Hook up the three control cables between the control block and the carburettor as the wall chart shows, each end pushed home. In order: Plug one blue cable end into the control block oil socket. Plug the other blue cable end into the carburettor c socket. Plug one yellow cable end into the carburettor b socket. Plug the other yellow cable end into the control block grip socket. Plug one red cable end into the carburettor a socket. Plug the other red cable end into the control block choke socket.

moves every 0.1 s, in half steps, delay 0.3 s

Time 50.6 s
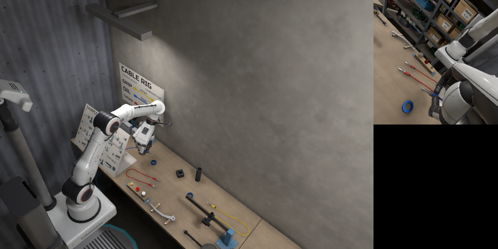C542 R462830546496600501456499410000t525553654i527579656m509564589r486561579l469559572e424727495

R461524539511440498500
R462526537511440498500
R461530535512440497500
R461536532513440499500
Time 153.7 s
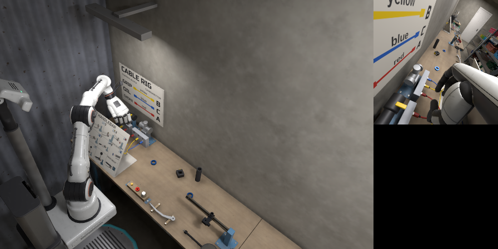C542 R424812596509599514567504426011t524543655i525590657m508561606r486557594l470555585e392730508

R510458472505510485500
R505480485
R501492494500502496500
hold
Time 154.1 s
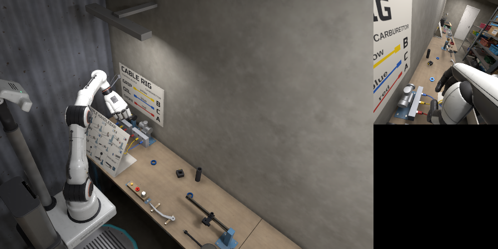C542 R429795588525595520560502420011t524543655i525590657m508561606r486557594l470555585e391721497

hold
hold
hold
hold
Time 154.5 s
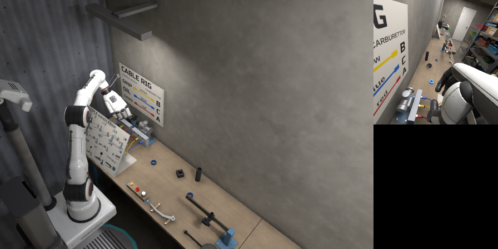C542 R429793587528594520559500419011t524543655i525590657m508561606r486557594l470555585e391720496

hold
hold
hold
hold
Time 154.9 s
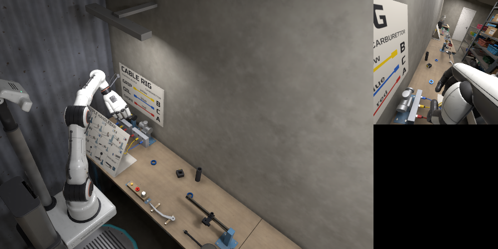C542 R430793587528594520559500419011t524543655i525590657m508561606r486557594l470555585e391720496

hold
hold
hold
hold
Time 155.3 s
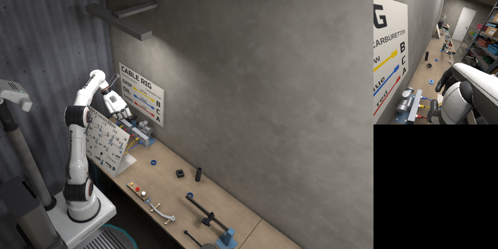C542 R430793587528594520559500419011t524543655i525590657m508561606r486557594l470555585e391720496

done
